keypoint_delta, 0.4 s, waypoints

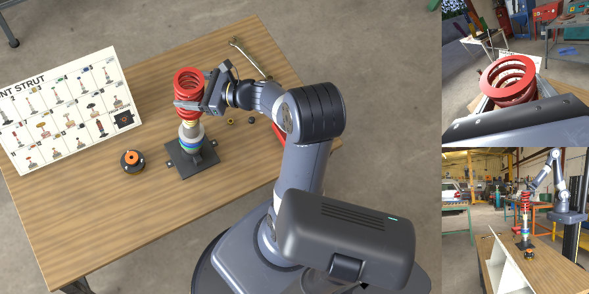R -49 1161 656, -88 37 28, 30 -1 95, 76. Base. Camera 1584, 3 92 39, 100 -4 0

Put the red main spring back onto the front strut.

R502587500501499507497498496 B500500500
